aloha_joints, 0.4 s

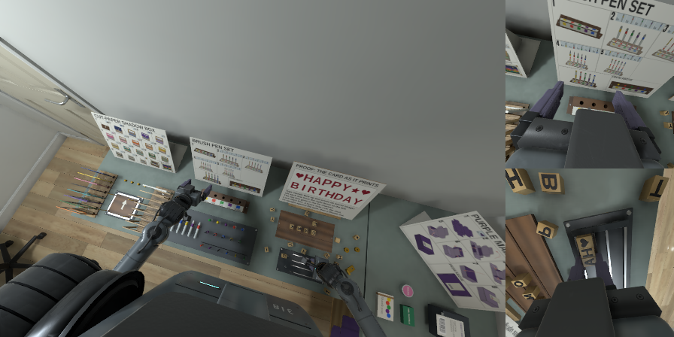R joints -36 40 -22 95 -21 -43 148, 105 -337 31, 0 -1 -100, -100 0 0, 23. L joints -46 22 -1 124 1 -35 21, 312 301 229, 67 0 -74, 0 -100 0, 94. Torso joints 781. Base. Camera 210 14 1005, 30 8 -95, 26 -97 0
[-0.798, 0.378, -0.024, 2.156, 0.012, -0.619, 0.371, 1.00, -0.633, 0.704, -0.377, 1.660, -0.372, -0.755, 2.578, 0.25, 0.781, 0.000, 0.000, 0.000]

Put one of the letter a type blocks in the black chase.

[-0.798, 0.378, -0.024, 2.156, 0.012, -0.619, 0.371, 1.00, -0.633, 0.704, -0.375, 1.659, -0.373, -0.753, 2.578, 0.35, 0.781, 0.000, 0.000, 0.000]
